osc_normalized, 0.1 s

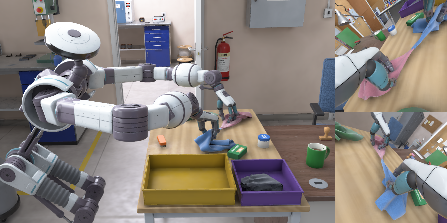R 776 -37 39, 8 4 -100, 87 49 9, 0, tips 36 66 146, 28 89 156, 6 58 153. L 903 232 21, 2 -1 -100, -69 72 -3, 24, tips 23 -38 152, 31 -83 154, 7 -82 152. Base. Camera 621 -1490 757, -3 93 -37, 100 2 -3

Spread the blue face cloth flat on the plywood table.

[-0.011, -0.008, 0.000, 0.000, 0.000, 0.000, 1.00, 0.000, 0.000, 0.000, 0.000, 0.000, 0.000, 0.000, 0.000, 0.000, 0.000, 0.000, 0.000, 0.000, 0.000, 0.000, 0.47, 0.000, 0.000, 0.000, 0.000, 0.000, 0.000, 0.000, 0.000, 0.000, 0.000, 0.000, 0.000]
